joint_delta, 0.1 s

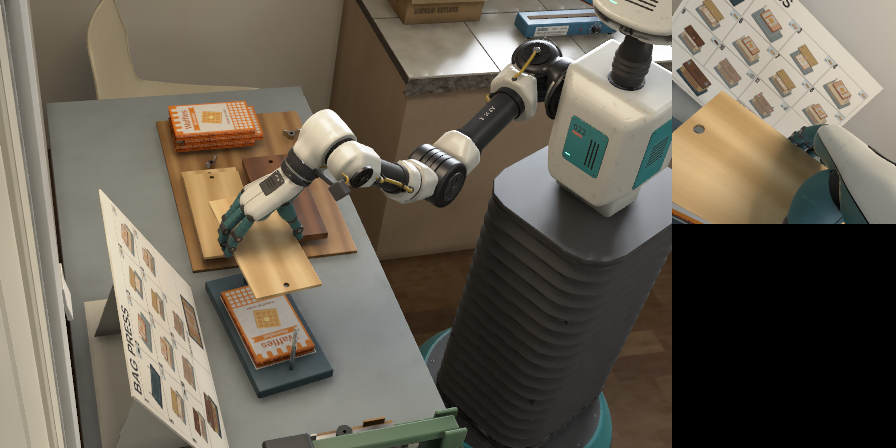R joints 74 -7 60 -16 -92 17, 719 -200 174, -1 0 -100, 96 -29 -1, 96, tips 15 -17 120, 21 112 121, 4 110 123, -13 110 120, -28 103 103. Torso joints 242. Base. Camera 1463 653 1251, -55 -51 -67, -75 65 12

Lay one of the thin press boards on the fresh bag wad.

R523466431479538526499t498506502i500493503m500499500r500497501l500500500 B500500500
